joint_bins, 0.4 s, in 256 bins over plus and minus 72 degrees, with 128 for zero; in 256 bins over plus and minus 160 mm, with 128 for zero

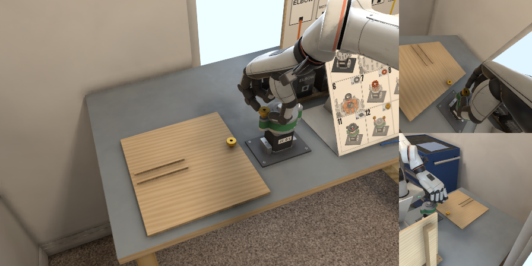R joints 21 -7 111 9 52 -55, 567 -111 123, 0 -2 -100, 99 13 0, 14, tips 24 41 155, 24 92 156, 9 62 105, -14 57 93, -31 57 82. Torso joints 300. Camera 107 315 635, 65 -35 -67, -53 -85 -7

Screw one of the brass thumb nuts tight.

135 141 114 138 159 67 21 128 130 128 128 126 128 128 128 128 128 128 129 129 128 130 128
